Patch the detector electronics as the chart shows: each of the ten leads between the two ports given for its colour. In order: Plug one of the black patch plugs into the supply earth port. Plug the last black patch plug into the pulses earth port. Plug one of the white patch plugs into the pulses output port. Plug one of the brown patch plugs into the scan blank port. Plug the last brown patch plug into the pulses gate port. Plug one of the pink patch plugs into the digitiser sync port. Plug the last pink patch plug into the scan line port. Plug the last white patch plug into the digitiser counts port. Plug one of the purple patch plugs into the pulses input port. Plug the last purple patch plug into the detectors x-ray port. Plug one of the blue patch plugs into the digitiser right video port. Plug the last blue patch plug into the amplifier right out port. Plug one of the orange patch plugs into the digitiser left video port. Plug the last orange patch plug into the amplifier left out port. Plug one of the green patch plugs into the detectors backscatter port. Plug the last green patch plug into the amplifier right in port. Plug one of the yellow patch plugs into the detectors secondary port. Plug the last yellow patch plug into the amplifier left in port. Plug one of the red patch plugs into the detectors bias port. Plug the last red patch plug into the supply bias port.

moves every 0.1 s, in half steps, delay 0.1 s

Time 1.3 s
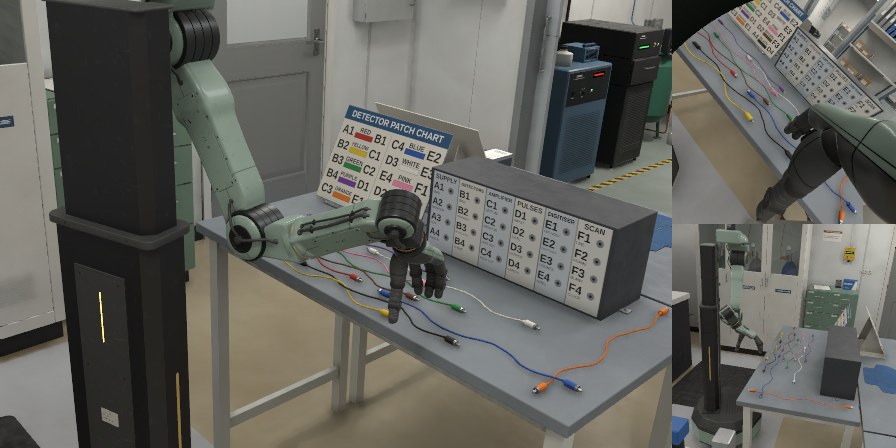C522 R541677593500600500549500587115t519487648i527625649m505626650r484626645e464649609

hold
R500494500
R500482500e500482500
R500464500e500464500
R499452502e500456500
R497448501e503456499
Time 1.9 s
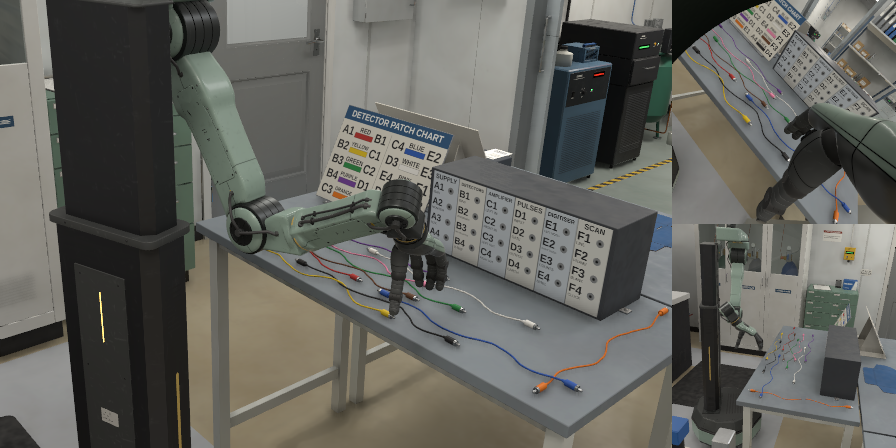C522 R541669593500600500549500587115t519487648i527625649m505626650r484626645e464643609

R500452500e501458498
R500460500e500460500
R500466500e499462502
R500476500e496464503
hold
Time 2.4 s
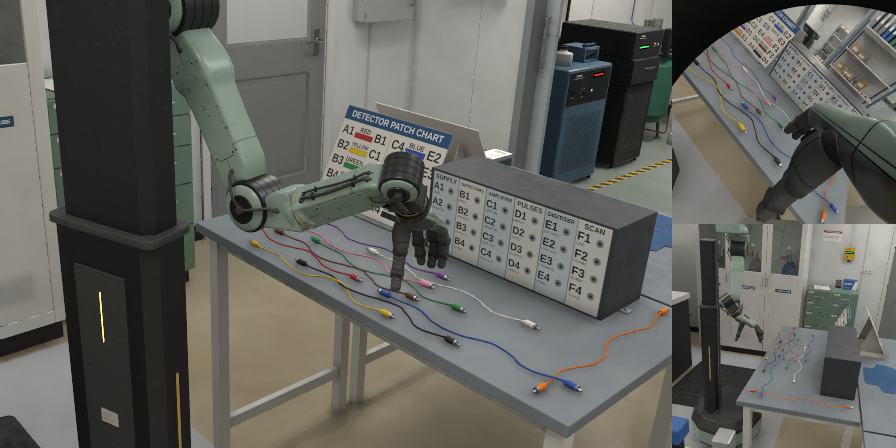C522 R541659593500600500549500587115t519487648i527625649m505626650r484626645e464633609

hold
hold
hold
hold
B499500499
B497500494
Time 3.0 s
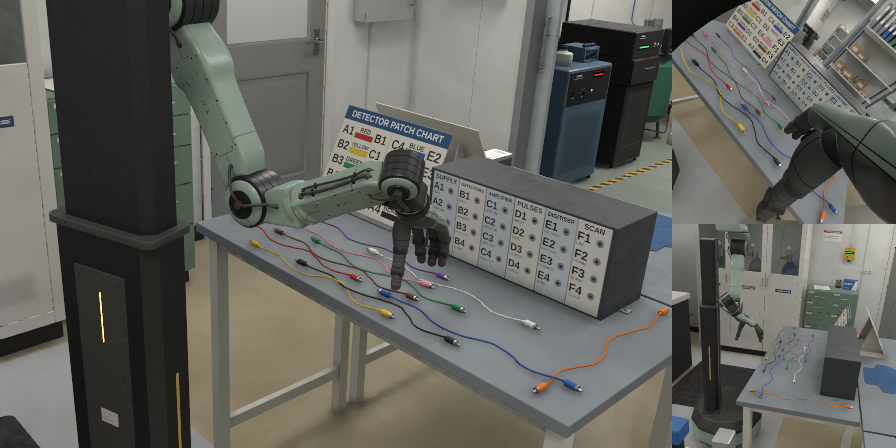C522 R541659593500600500549500587115t519487648i527625649m505626650r484626645e464631609

B492500487
B487500478
B483500470
B478501462
R497498497 B474501455
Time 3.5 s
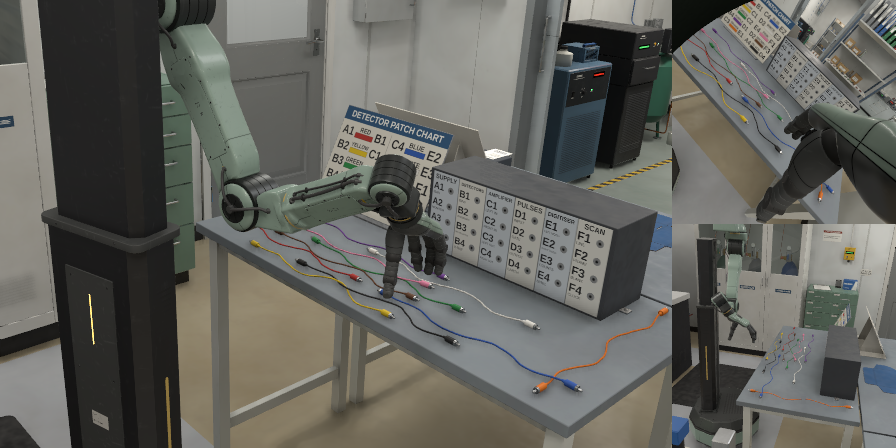C522 R536659580500600500554500584115t519487648i527625649m505626650r484626645e461631601

B471501451
B468502446
B465502440
B463502439
B462502437
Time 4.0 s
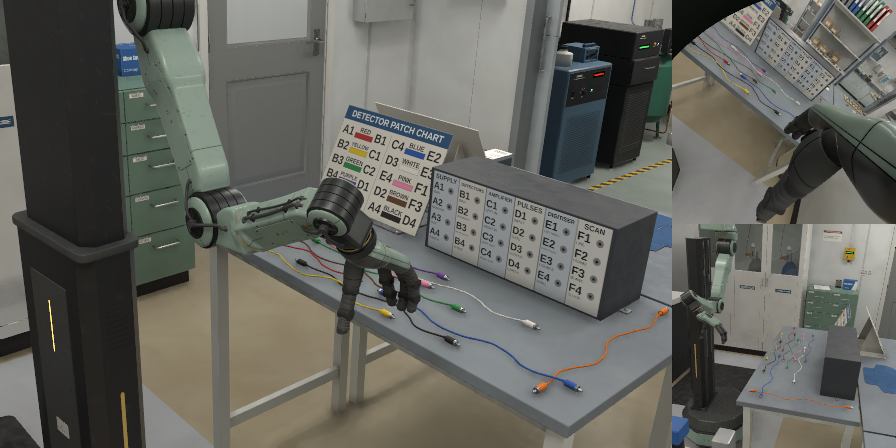C522 R516659543500600500570500571115t519487648i527625649m505626650r484626645e447631579

B462502435
B462503434
B463503436
B464502441
B466502445
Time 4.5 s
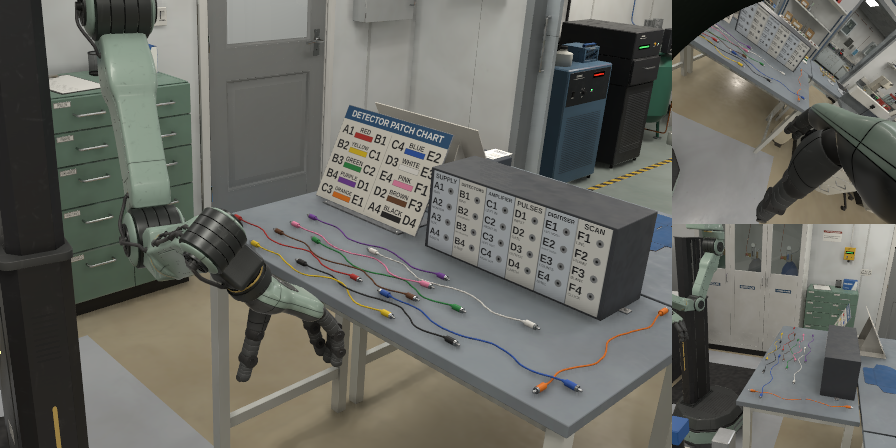C522 R481658502500600500586500551115t519487648i527625649m505626650r484626645e423631555

R498502504 B468502444
B471502449
B474502459
B478501467
R497484546 B483501475
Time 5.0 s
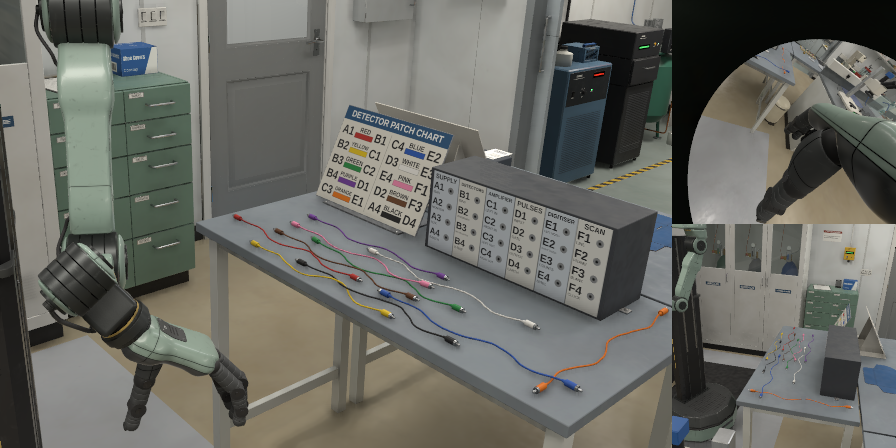C522 R448661472499600503594500533115t519487648i527625649m505626650r484626645e398634547

B489501482
B495501489
R504458480482500497500
R501470464486500496500 B506501498
B515501500
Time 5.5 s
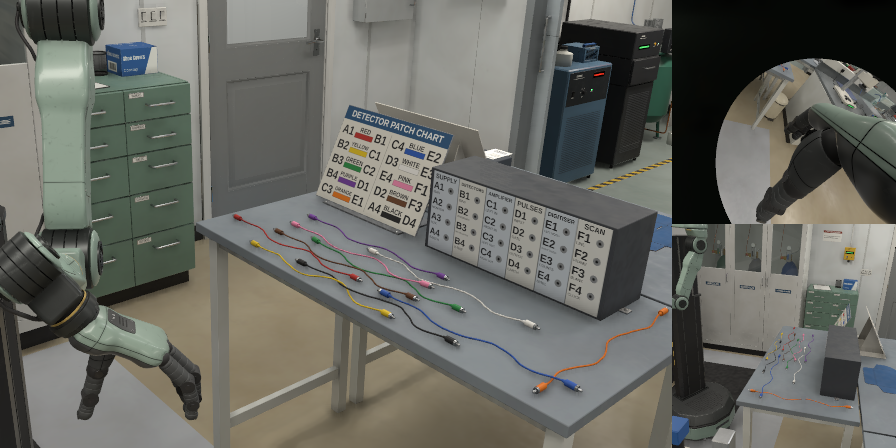C522 R436658476500600501596500528115t519487648i527625649m505626650r484626645e391635545

R499516482504500501500 B524501499
R499516498505500503500 B532500498
R500506515502500501500 B539500498
B546500502
R505482524491500498500 B552500503
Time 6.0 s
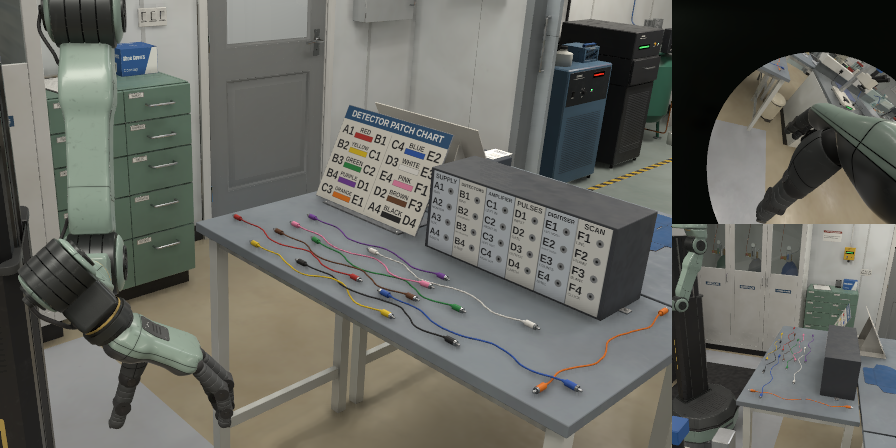C522 R450660474500600503596499529115t519487648i527625649m505626650r484626645e405635549

R504472507487500498500 B556500503
R503474489 B559500504
R503496476 B559500505
R508524469507500502500 B559500505
R515528458 B557500506
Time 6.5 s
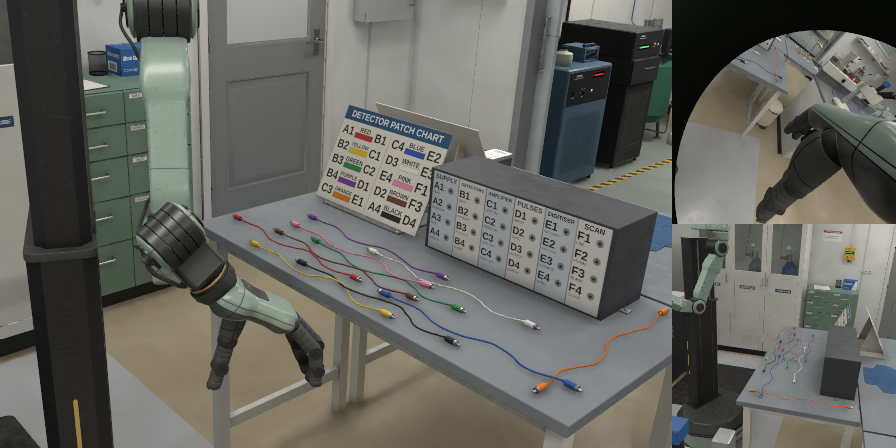C522 R481655492501600497595500531115t519487648i527625649m505626650r484626645e437633554

B554500505
B551500504
B545500504
B538500504
B531500503
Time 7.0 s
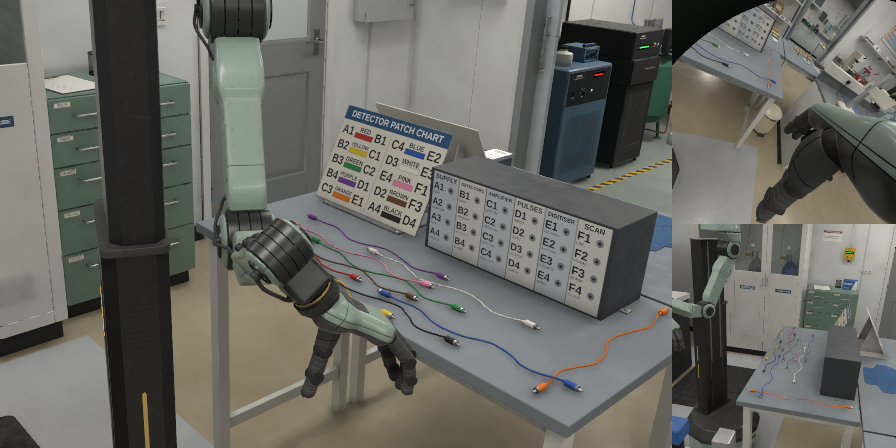C522 R513659496499600500595500533115t519487648i527625649m505626650r484626645e466631562

B523500502
B514500501
hold
hold
hold
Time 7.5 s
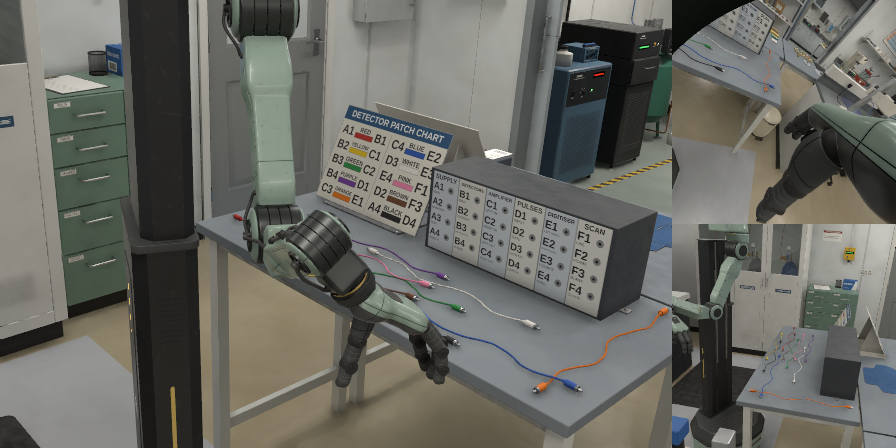C522 R524659501499600500594501533115t519487648i527625649m505626650r484626645e477631565

hold
hold
hold
hold
hold
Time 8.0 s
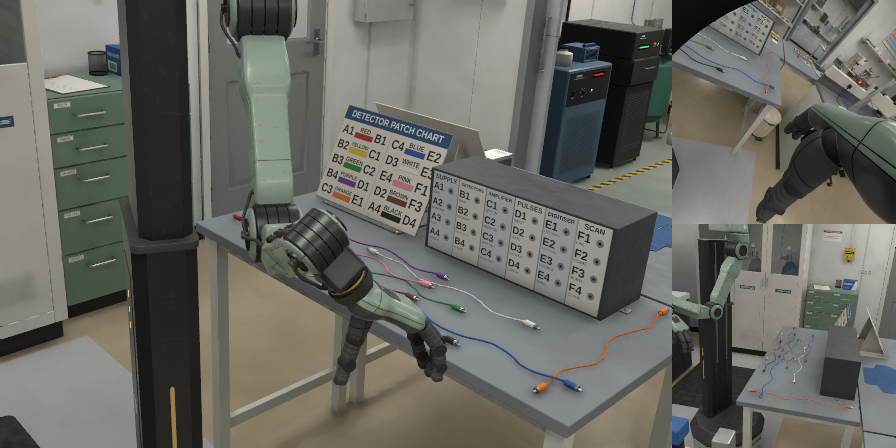C522 R523659502500600500594500533115t519487648i527625649m505626650r484626645e476631565

hold
hold
E503500
E518497
E546492
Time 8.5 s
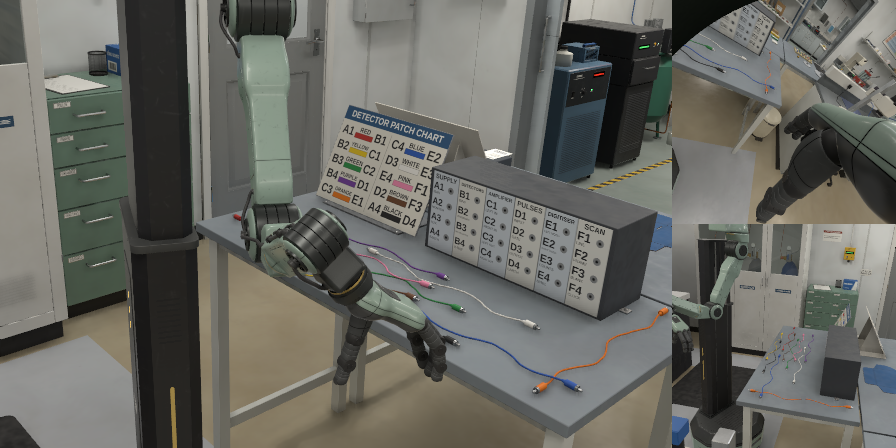C522 R523658502500600500594500533115t519487648i527625649m505626650r484626645e476631565

E579486
E609480
E630476
E640475
E636476
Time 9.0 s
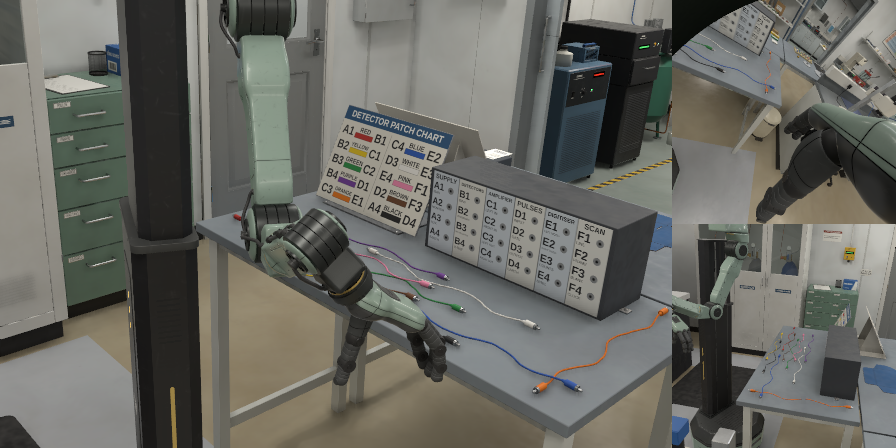C522 R523658502500600500594500533115t519487648i527625649m505626650r484626645e476631565

E620479
E594483
E559489
hold
hold
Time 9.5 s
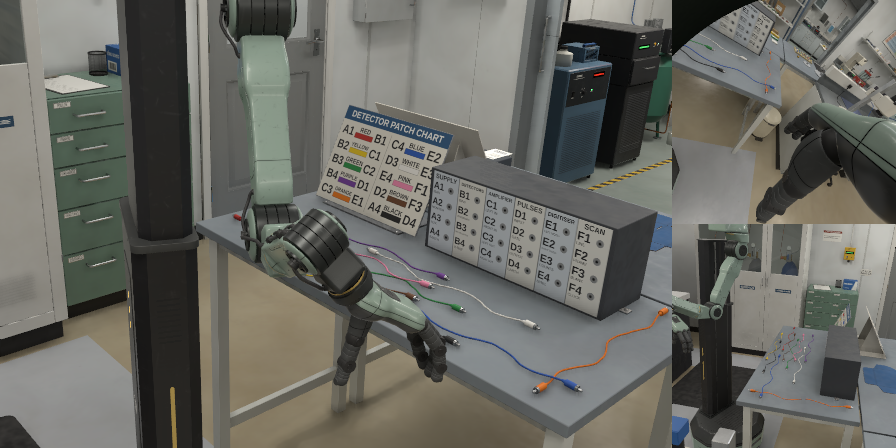C522 R523658502500600500594500533115t519487648i527625649m505626650r484626645e476631565

hold
hold
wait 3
Ri499500500m500496500
Ri497500500m500472496r500482501
Ri494500500m501440475r500449490
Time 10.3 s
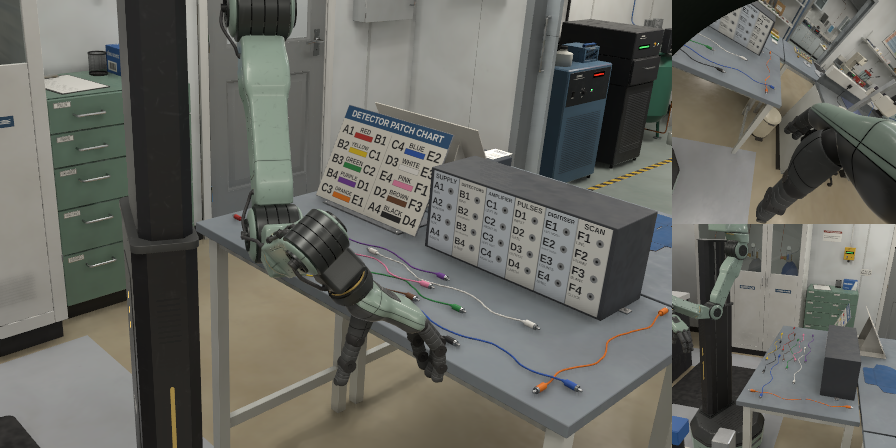C522 R523658502500600500594500533115t519487648i527625649m505625650r484626645e476631565

Ri494500499m502438453r502427457
Rm502461450r503444438
Rm502485469r503476447
Ri499504499
Rm500498493
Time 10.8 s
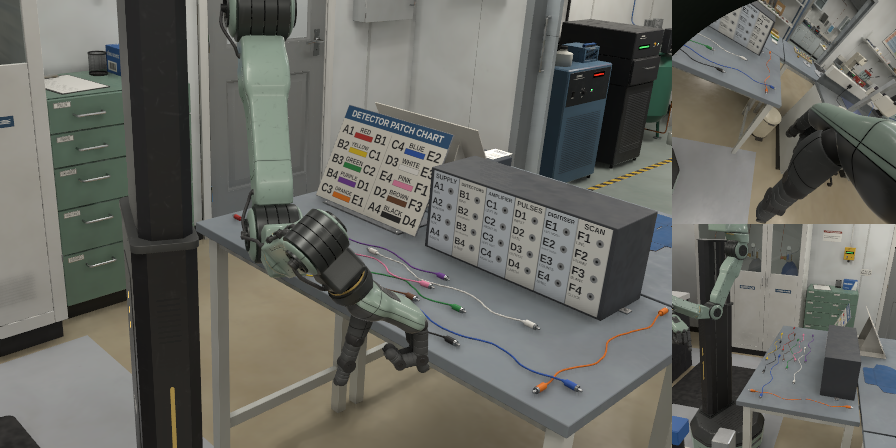C522 R523658502500600500594500533081t520487647i520620650m508554595r487548584e476631565

Rt500501500i499500500
R502494509501506501500t500504501i500493501m500500496
R505486517503516500500t500507501i500490501
R510476529504528502500t500510501i500489500
R514470543506538500500t500511500i500490500
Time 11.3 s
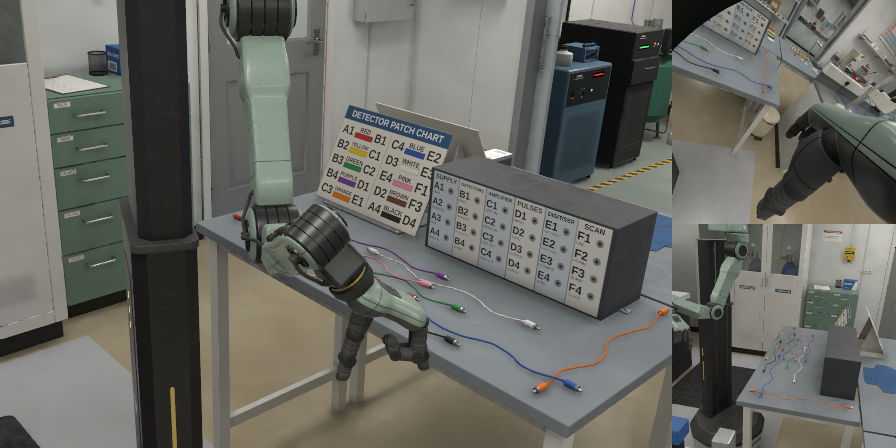C522 R524657504500600501596500528075t520491648i520616650m508553590r487549580e476632567

R521464556507550502500t500511500i500490500
R527462567508560500500t500510500i500490497
R531466571508564500500t500509499i500489491
R532472576508564500500t500510494i501490486
R535482579509564498500t501511486i502491484
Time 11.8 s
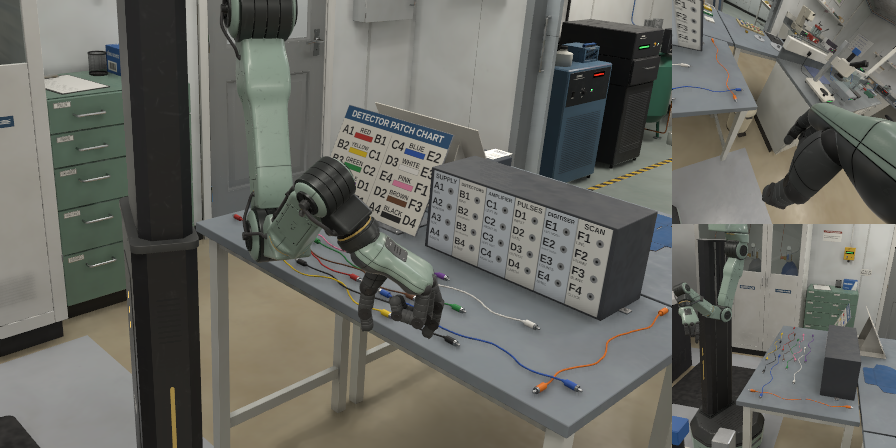C522 R530647520500600507597501478049t520508649i520599646m508553590r487549580e475639584

R536492583509564498500t501511483i502491489
R535500581509558498500t502508486i502491495
R533506573506550495500t501508492i501491499
R529512565506546495500t501509497i501495500
R525516564506542495500t500503501i500499500
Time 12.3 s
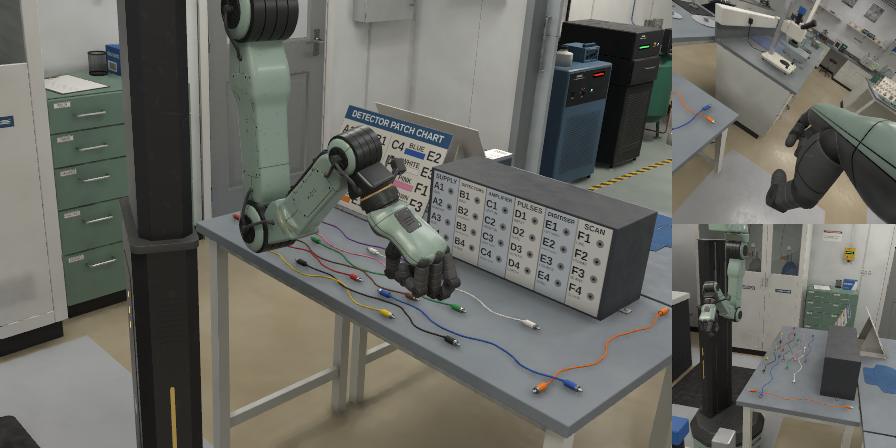C522 R540645542508599512570503428025t522524629i523583630m508553590r487549580e470643605

R523520562505538493500t500502499i501496498m500500498r500500498
R523522559505536493500t500499500i500499500m500499500r499500500
R523526559505536493500t500503499m500500501
R522530561503534495500t500504500m500500501r500500501
R521532559503534495500t500503499i500497499
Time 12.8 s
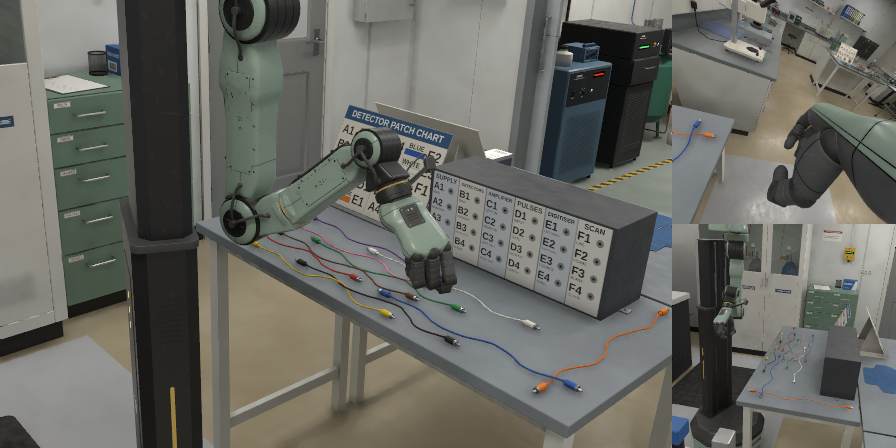C522 R547651559518598511538503408018t522528629i523580630m508552589r486549580e459643615

R521534559503532492500t500507498i501492497m500500497r500500497
R519536561503532492500t500501500i500499500m500501500r500499500
R519538561502532493500i499503501m500500501r500500501
R519544563502530493500t500498501i499505502
R519550566502532493500
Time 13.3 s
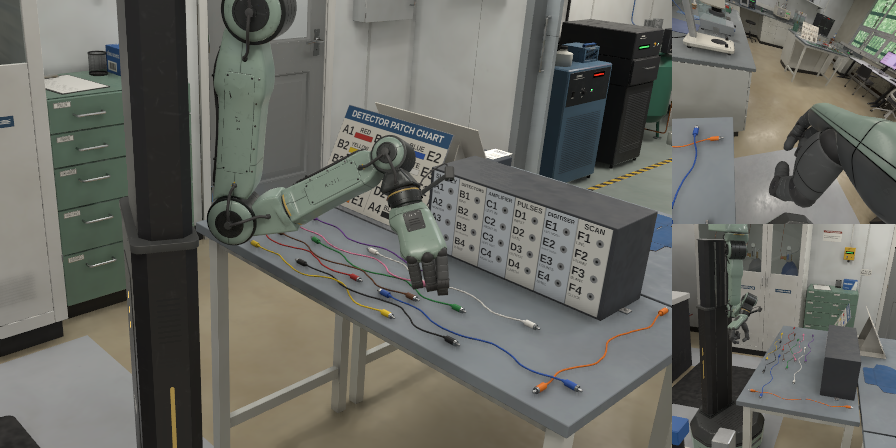C522 R552660575527596505507503400013t522533628i523578630m508553589r487548579e453642613

R519552569500534492500
R518558572500534492500
R517568576500534492500
R515574577499534493500
R512582577498534494500
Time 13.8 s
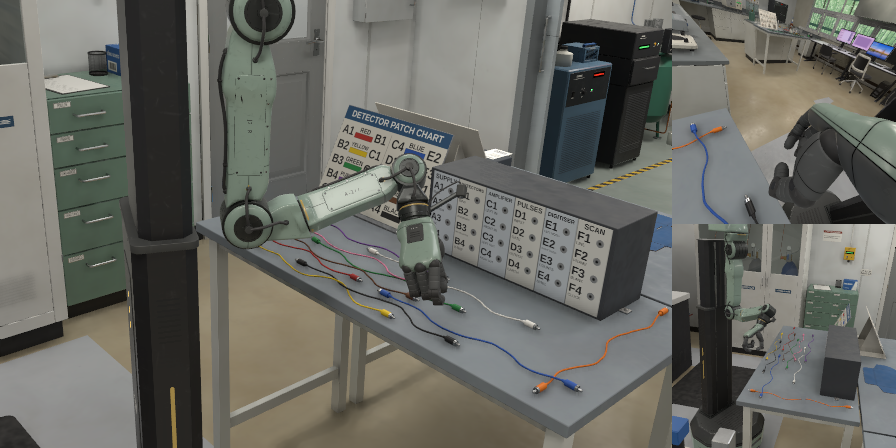C522 R558676595535593493475502403014t522533628i523580631m508552590r487549580e460643610

R509580564496530496500
R506568543499522499500
R503546521501512501500
R501520507
hold
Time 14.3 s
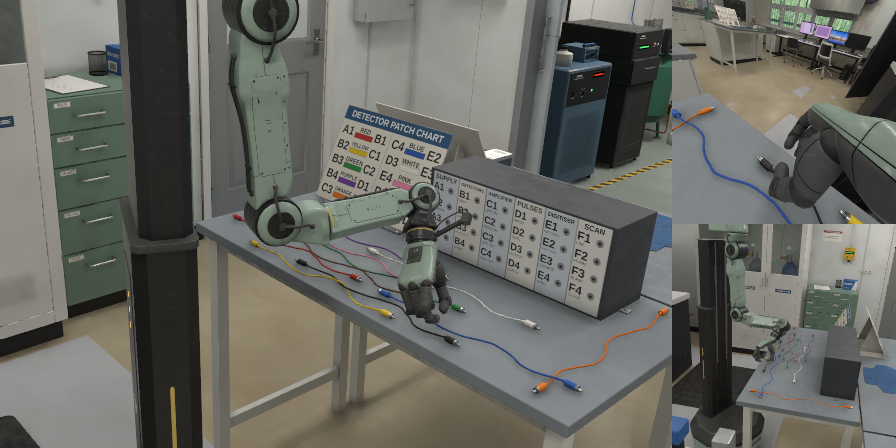C522 R560695609536591479452499412014t522533628i523580631m508552590r487549580e472643615

hold
R509510495504498504500
R519522488507498507500
R526534485506498510500
R526540485506498510500
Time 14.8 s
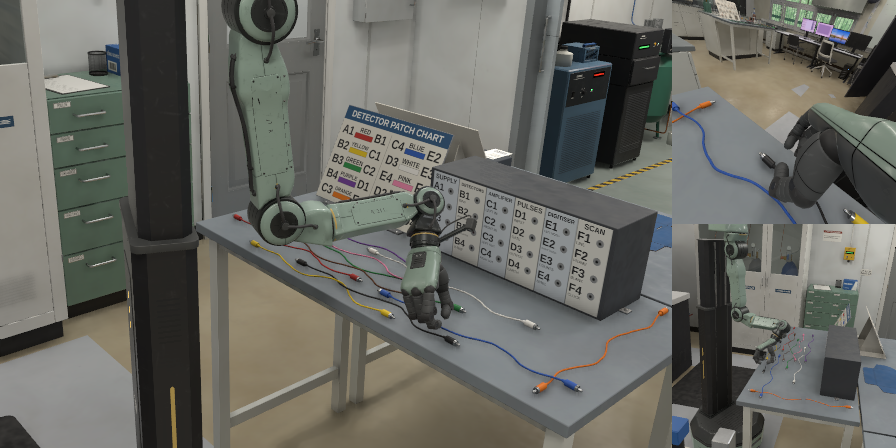C522 R562698608533593483453500412014t522533628i523580631m508552590r487549580e474643615

R518538490505500509500
R509532495505500509500
R504518499
hold
hold
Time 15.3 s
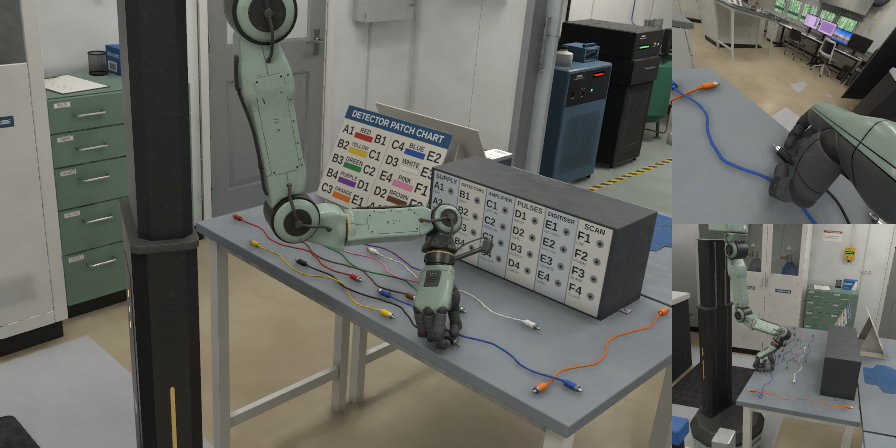C522 R566707606525596487453501412014t522533628i523580631m508552590r487549580e481642617

R499500499
R500504500
R499508501499498501500
R499510501
R500500500500500500500
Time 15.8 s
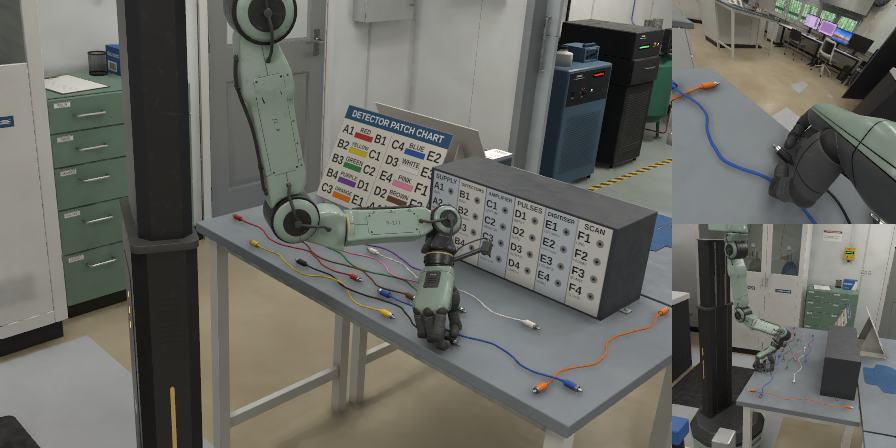C522 R566707606525596487454500411014t523533628i523580630m508552590r487549580e481642617

hold
hold
hold
hold
hold
R500504503494500487500
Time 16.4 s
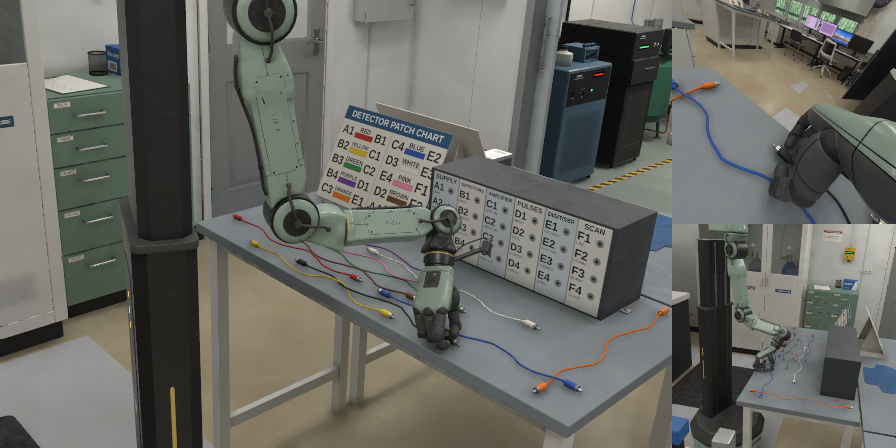C522 R566707606525596487454500411014t522533628i523580630m508552590r487549580e481642617

R500506506487500477500t500501500i500499500
R498506504491500484500t500505500i501495500
R500506503498500494500
Ri500496501
Ri500496501
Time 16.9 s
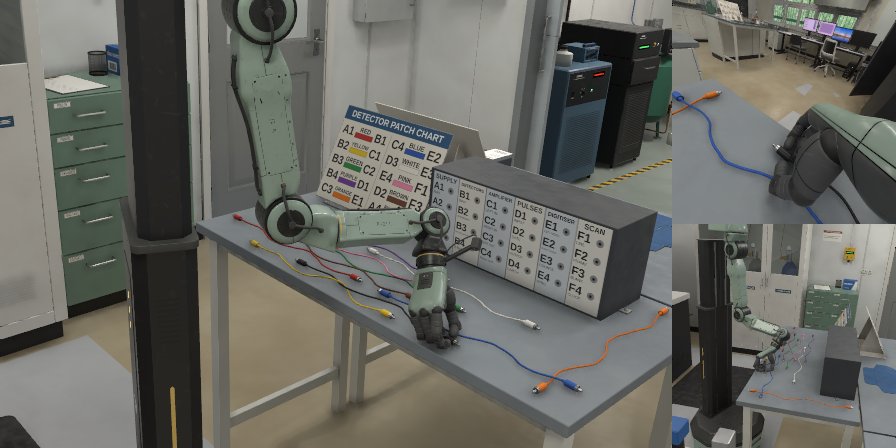C522 R566707606536591481454500411009t523536628i524576630m508552590r487549580e477642616

Ri500496501
Rt499502500i500495500
Rt499503500i500495500
Rt499500500i500495500
Rt499501500i500499499m500500499r500500499
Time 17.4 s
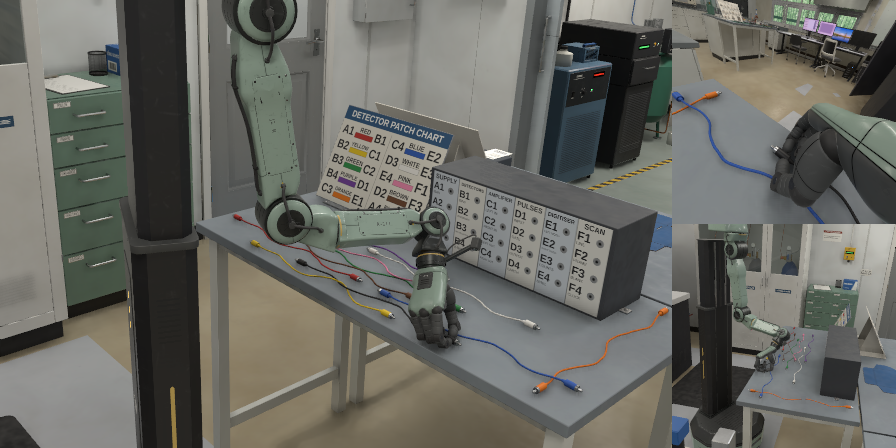C522 R566707606536591481454500411004t523538628i524571630m508552590r487549580e477642616

Rt500503499i501497498m500500496r500500496
Rt500506498i501495497
Rm500500496r500500496
Rt500507498i501493497m500500496r500500497
Rm500500496r500500497
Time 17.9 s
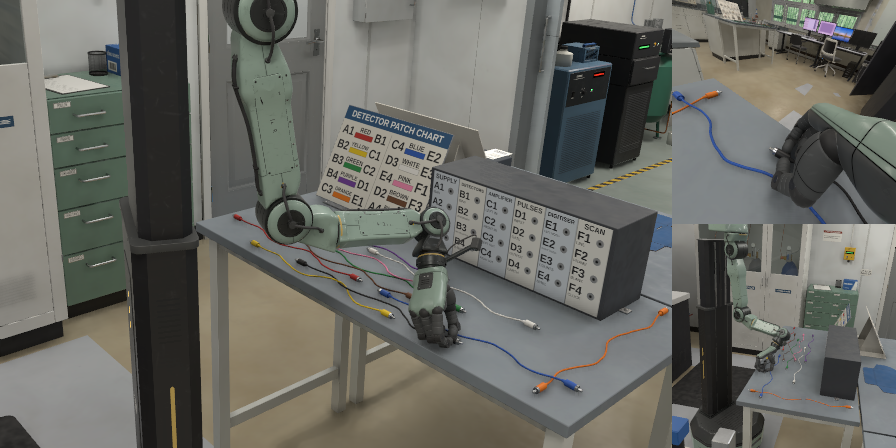C522 R566708606536591481454500411001t523540627i525568629m508553585r487549576e477642616

Ri501494498m500500496r500500497
Rt501507498m500500496r500501497
R500500500i501494497m500500496r500501497
R504484502
R514462506i501494498m500501497r500501497
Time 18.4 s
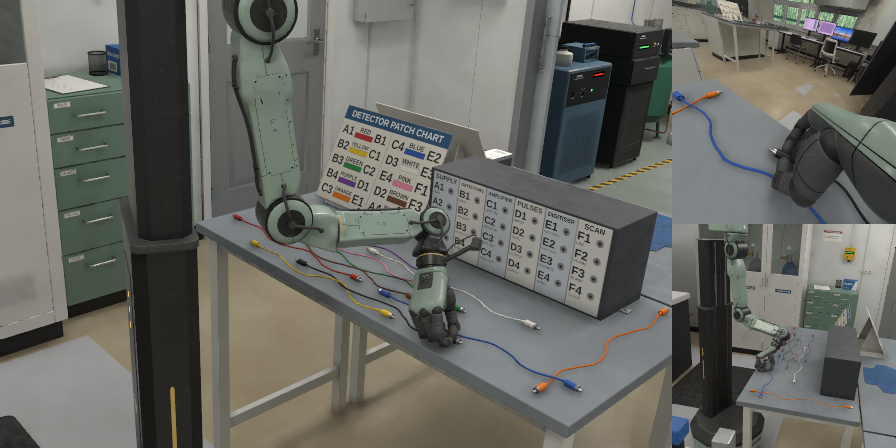C522 R566707606536591481454500411001t522540627i525568630m508553579r487550571e477642616

R533436525500496500500t501503499i501497499r500501497
R549422542500490500500t501503500r500501498
R549422564500480500500t501503499r500501499
R541428579499472501500t501505499i500495498
R526436589499464501500t501506498i500494497
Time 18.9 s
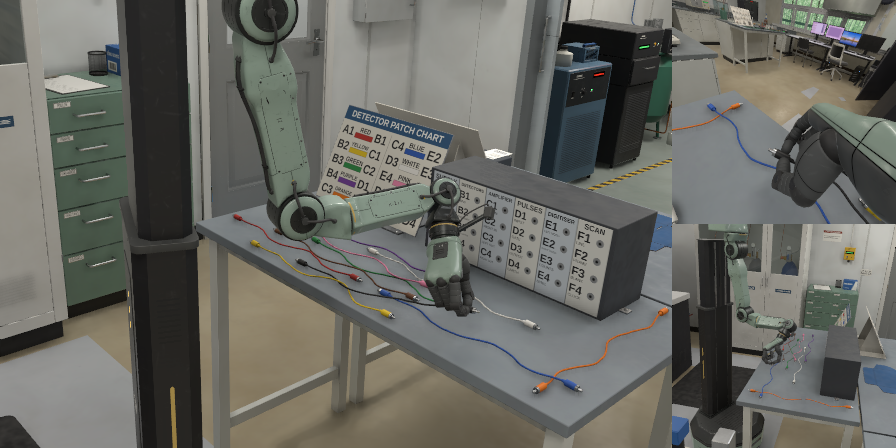C522 R576689618538591486464500407002t522540628i525568631m508554576r487551568e485641621

R511442597501456501500i501494497
R497450599501452501500t501507497i501493496
R490456600501452499500
R483460601501450499500t502508497i502492496
R478462602500448500500
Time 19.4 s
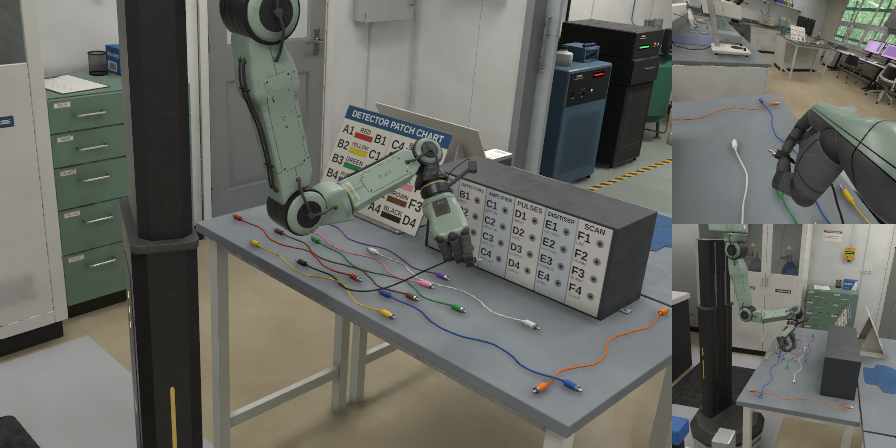C522 R578675643540592500501500400001t522541628i524568631m508554576r487551568e482641624

R477464601500450500500
R474468600503450500500
R474474603503450500500
R474482606501450501500
R478496608503454500500
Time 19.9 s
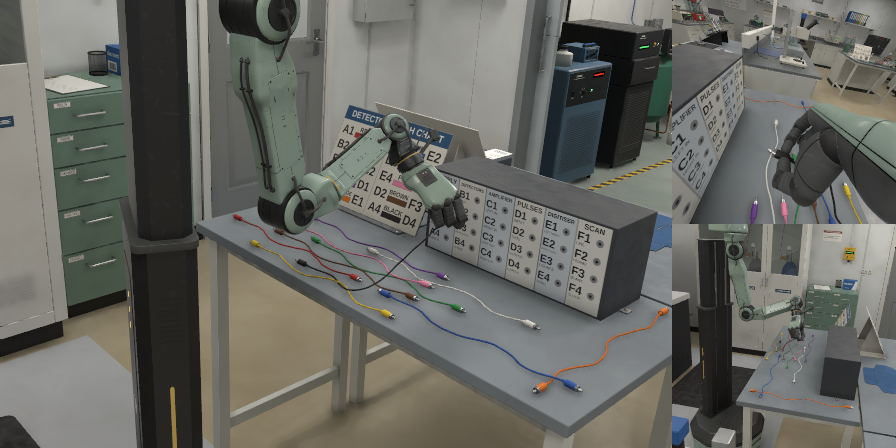C522 R571665672535592518548499412000t522541628i525568631m508554576r487551568e478641626

R482514609503458500500
R490542603501468499500
R495568593501480499500
R500590575503492500500
R505604557503500500500
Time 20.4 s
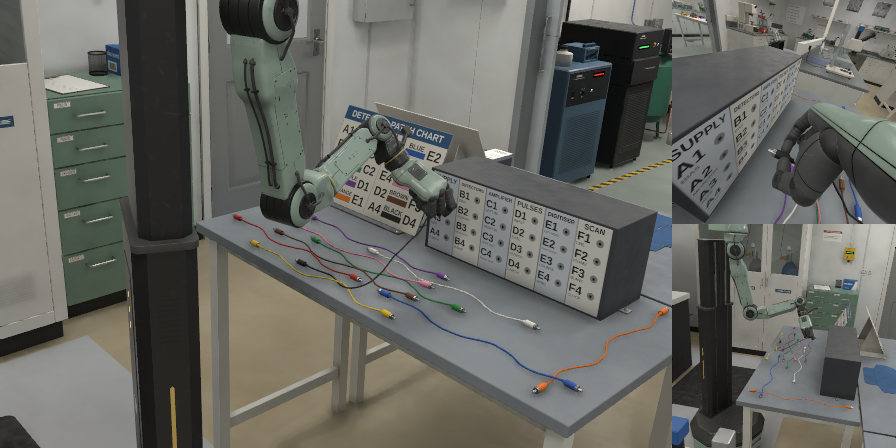C522 R566673701527592528574499432000t522541628i525568631m508554576r487551568e479640633

R508600539503504500500
R507586526503506500500
R506560516
R504536507
R503516503
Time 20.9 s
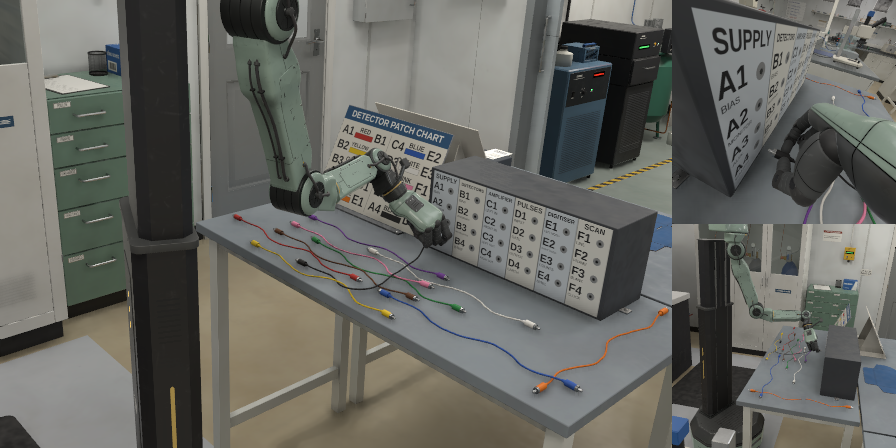C522 R568696712528592528572499431000t522541628i525568631m508554576r487551568e483637641

Rt502507498i500493497
R503500500500502500500t502504499i500495498m500501499
Rt502503499i500496498m500501500
Rm500500501r500500501
hold
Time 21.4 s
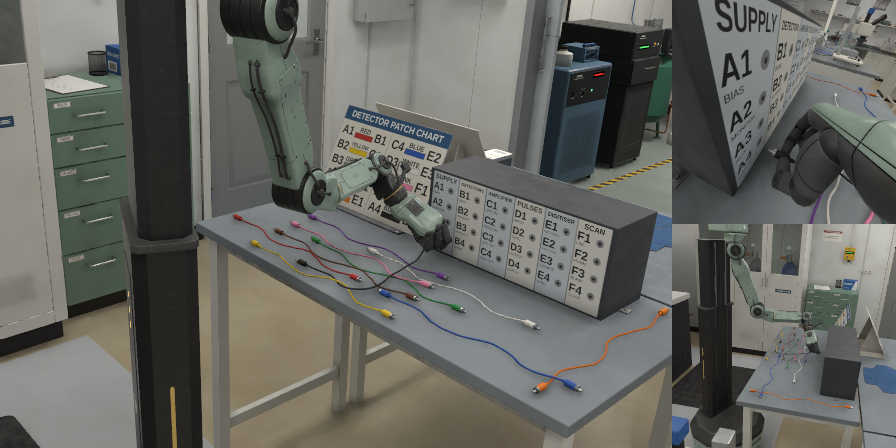C522 R568698713528592528571499430001t523541629i524568631m508554576r487551568e483636642

hold
hold
hold
hold
hold
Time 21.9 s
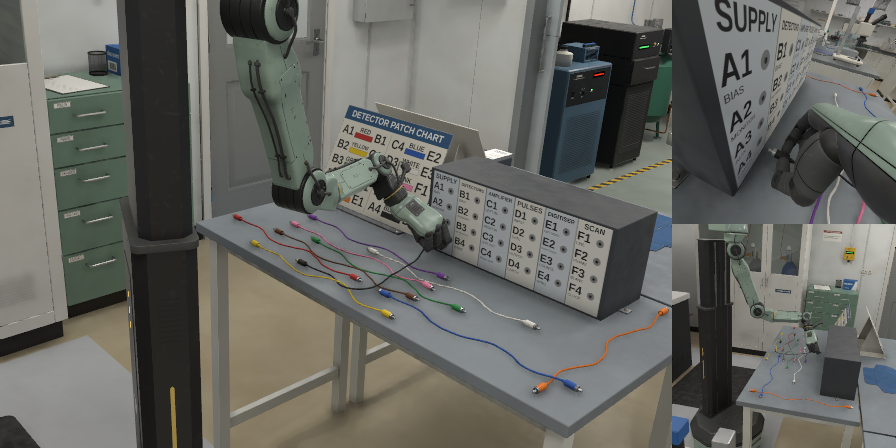C522 R568698713528592528571499430001t523540628i524568631m508554577r487551569e483636642

hold
hold
hold
hold
hold
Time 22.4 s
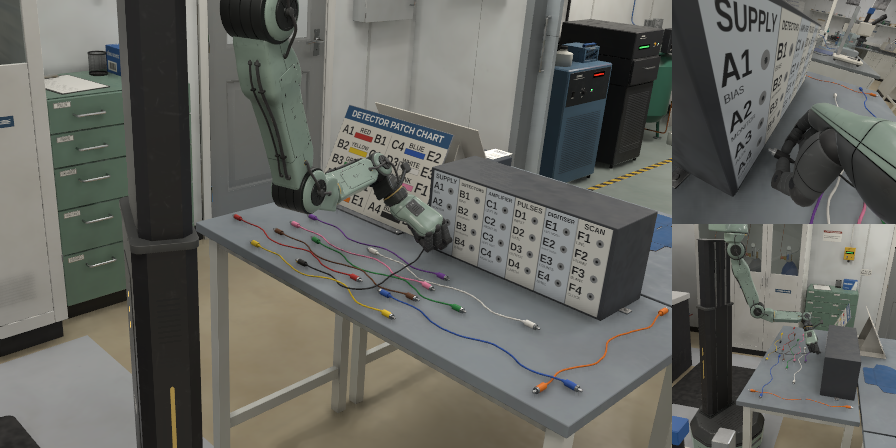C522 R568698713528592528571499430001t523540628i524568631m508554577r487551569e483636642

hold
hold
hold
hold
hold
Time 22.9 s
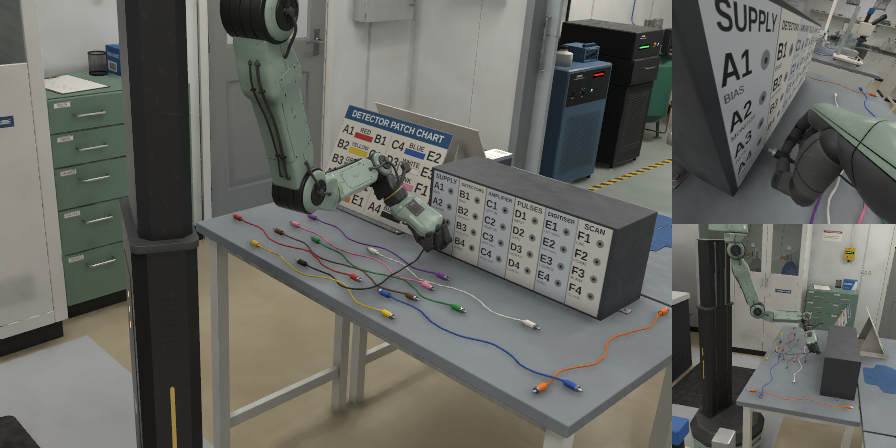C522 R568698713528592528571499430001t523540628i524568631m508554577r487551569e483636642

hold
hold
hold
R503496503501506501500
R505494506501510501500t501506498i501494497m500500501
